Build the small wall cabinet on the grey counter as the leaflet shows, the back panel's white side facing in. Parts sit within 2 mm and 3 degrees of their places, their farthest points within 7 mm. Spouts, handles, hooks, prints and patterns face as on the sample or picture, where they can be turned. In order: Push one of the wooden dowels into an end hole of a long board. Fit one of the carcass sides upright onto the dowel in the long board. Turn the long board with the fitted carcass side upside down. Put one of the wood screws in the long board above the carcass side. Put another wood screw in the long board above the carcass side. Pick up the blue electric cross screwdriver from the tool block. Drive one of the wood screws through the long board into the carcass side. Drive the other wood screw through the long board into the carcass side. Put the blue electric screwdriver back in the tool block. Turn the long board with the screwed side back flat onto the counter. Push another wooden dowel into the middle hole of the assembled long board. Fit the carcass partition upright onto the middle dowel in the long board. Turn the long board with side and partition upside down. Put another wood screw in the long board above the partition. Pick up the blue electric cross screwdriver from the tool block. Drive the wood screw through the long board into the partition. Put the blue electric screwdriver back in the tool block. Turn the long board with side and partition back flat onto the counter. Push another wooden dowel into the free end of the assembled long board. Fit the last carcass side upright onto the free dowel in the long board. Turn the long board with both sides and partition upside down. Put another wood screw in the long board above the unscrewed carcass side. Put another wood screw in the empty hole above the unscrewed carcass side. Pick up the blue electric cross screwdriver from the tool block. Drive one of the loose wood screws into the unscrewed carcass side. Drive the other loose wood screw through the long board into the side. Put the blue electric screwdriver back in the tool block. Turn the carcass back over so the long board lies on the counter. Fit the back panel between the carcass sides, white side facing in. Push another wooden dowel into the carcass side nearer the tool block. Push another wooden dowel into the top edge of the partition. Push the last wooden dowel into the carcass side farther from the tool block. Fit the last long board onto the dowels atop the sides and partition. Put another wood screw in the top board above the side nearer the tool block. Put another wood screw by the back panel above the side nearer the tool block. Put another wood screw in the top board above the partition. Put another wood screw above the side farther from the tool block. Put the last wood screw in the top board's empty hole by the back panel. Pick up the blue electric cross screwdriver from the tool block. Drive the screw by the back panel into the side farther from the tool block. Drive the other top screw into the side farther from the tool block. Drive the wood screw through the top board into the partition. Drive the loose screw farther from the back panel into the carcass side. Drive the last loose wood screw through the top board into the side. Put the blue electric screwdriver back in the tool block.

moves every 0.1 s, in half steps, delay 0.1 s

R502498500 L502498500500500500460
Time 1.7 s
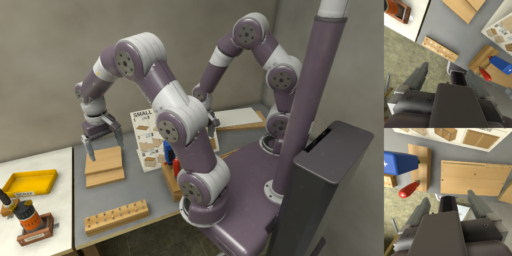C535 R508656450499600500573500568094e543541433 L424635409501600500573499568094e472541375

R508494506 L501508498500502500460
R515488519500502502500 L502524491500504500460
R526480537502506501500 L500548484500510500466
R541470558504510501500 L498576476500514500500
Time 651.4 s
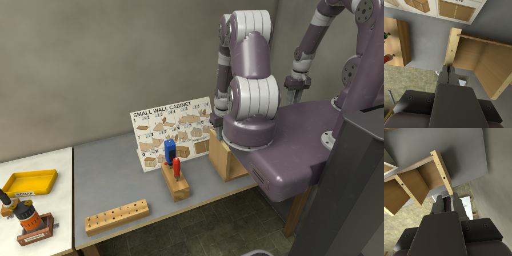C535 R612635492500600500599500517026e616518458 L530665464500600500592501538006e531542439

L500498498502500500500
hold
hold
hold
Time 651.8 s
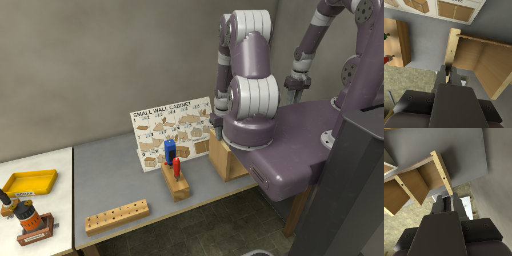C535 R612635492500600500599500517026e616518457 L530665465500600500593500538014e531542439

hold
hold
L500480498
L501466498
L501474496
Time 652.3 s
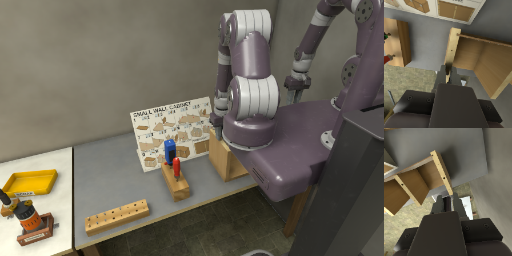C535 R612635492500600500599500517026e616518457 L530663465500600500593500538014e531541438

hold
hold
hold
hold
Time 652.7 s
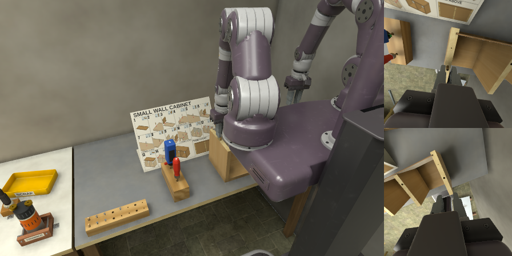C535 R612635492500600500599500517026e616518457 L530660464500600500593500538014e531538437

hold
L500498498500500500486
hold
hold
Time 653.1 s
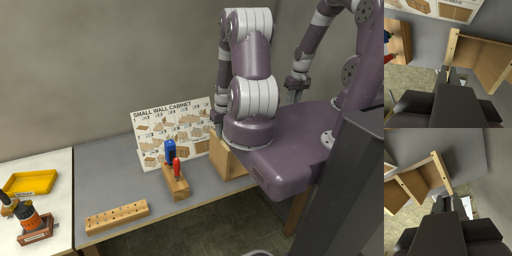C535 R612635492500600500599500517026e616518457 L530660464500600500593500538000e531538437

hold
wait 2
L500506498
L500514498
L500518498
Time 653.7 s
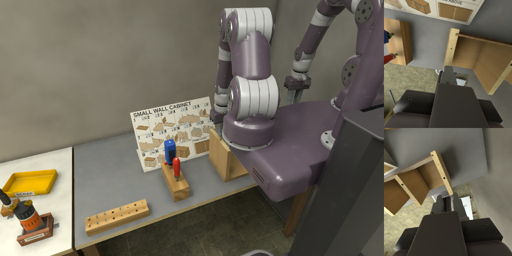C535 R612635492500600500599500517026e616518457 L530661465500600500593500538000e531539437

L501518498
L501526498
L501532498
L501530498
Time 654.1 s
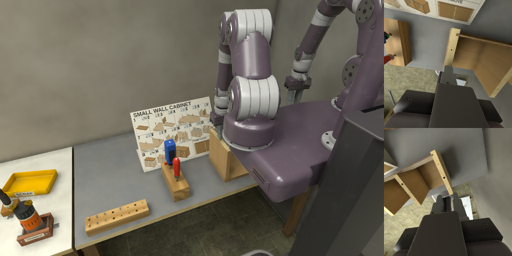C535 R612635491500600500599500517026e616518458 L530663465500600500593500538000e531541438

L501530498
L500528498
L500524498
L501516498
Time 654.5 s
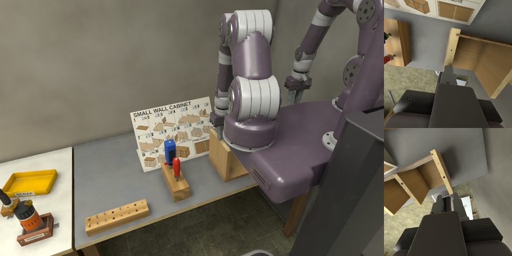C535 R612635491500600500599500517026e616518458 L530664465499600500593500538000e531542439

L501510496
L501508496
hold
hold
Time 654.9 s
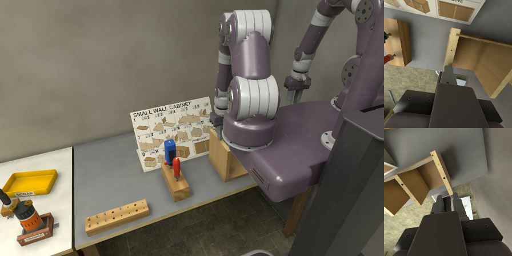C535 R612635492500600500599500517026e616518458 L530664465500600500593500538000e531541438

L499498496500500500520
L495486495
L479468491
L462454479
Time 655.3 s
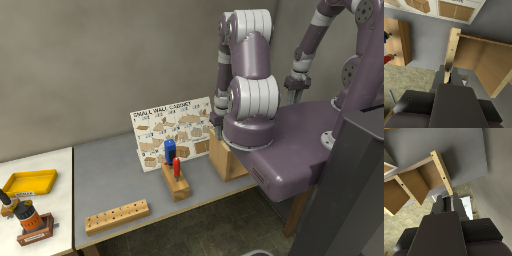C535 R612635492500600500599500517026e616518458 L529662465500600500593501538020e531540438

L436448467
L413446458
L400448455
L393450453
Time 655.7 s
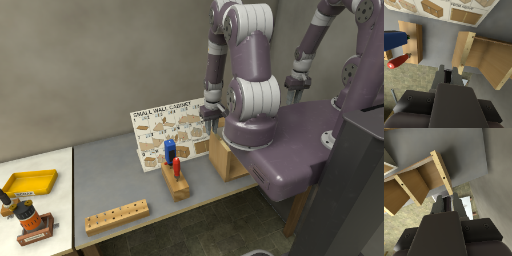C535 R612635492500600500599500517026e616518457 L516652459500600500593500538020e522530431

L390454449
L393458444
L397470435
Re500500502 L401484426e448494447
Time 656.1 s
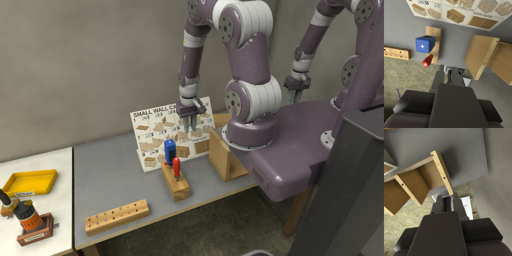C535 R612635492500600500599500517026e616518457 L493642449501600501593499538020e508522421

L405502417
L407512410
L411516409
L411518407
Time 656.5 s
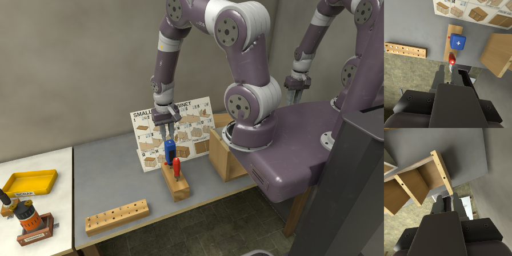C535 R612635492500600500599500517026e616518458 L472641432501600501593499538020e495522410

L410520405
L412518407
L411518407
L411518409
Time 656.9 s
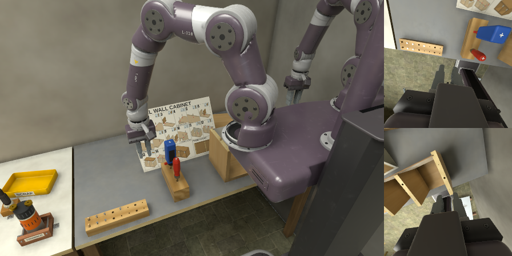C535 R612635492500600500599500517026e616518458 L452646413501600501593499538020e482527398

L412520407
L410520405
L410518405
L414520406
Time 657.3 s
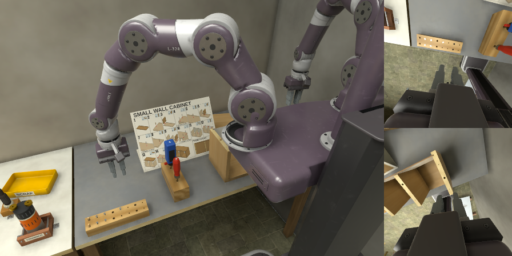C535 R612635492500600500599500517026e616518458 L433650394501600501593499538020e471535385

L423530408
L434542411
L456560416
L474578420
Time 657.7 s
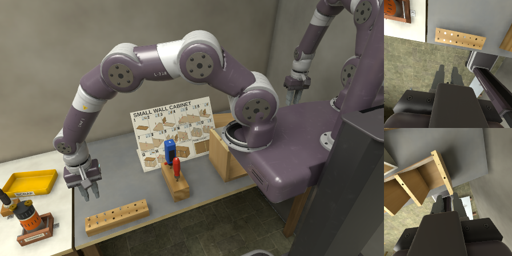C535 R612635491500600500599500517026e616518458 L415657375501600501593499538020e463548374

L491594424
L502602427
L507596436
L507584445
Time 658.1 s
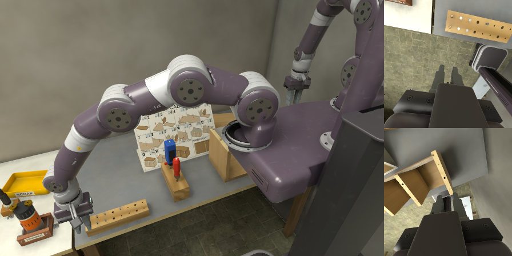C535 R612635491500600500599500517026e616518458 L412676359501600501593499538020e460569364

L506564459
L505542472
L503518487498498500500
hold
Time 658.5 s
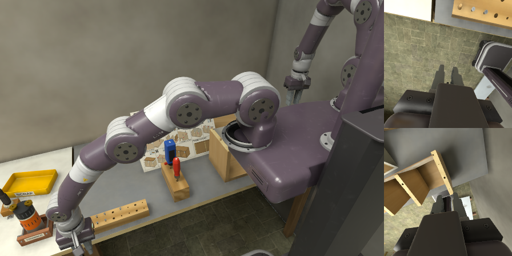C535 R612635491500600500599500517026e616518458 L412690350500600501593500538020e461584359

L502498500
hold
hold
hold
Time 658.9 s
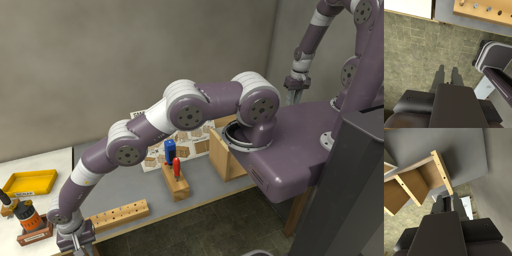C535 R612635491500600500599500517026e616518458 L412691349500600500592500538020e462586359

hold
L504496501
hold
hold
hold
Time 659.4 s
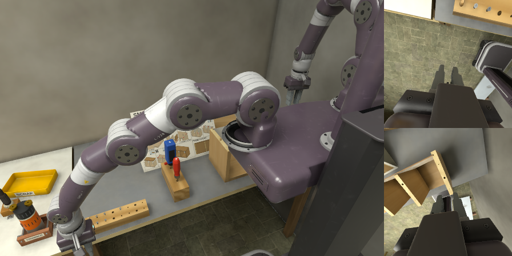C535 R612635491500600500599500517026e616518458 L413691349500600500592500538020e461585359

hold
B504500500
L502498500 B514500500
B528499500
B541499500
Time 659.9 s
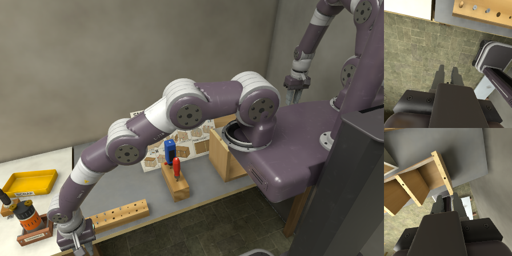C535 R611634492500600501599500517026e615518460 L412691351500600501592500538020e461585361

B550499500
B554499500
B551498500
B546499500
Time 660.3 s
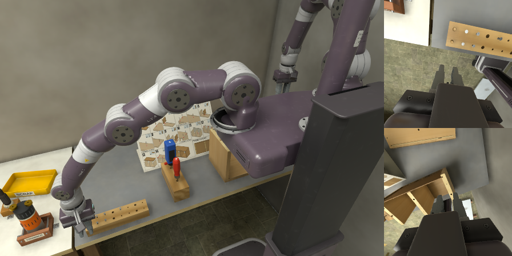C535 R604635514500600500599500517026e608518479 L405691371500600500592500538020e454585380

B535499500
B520499500
hold
hold
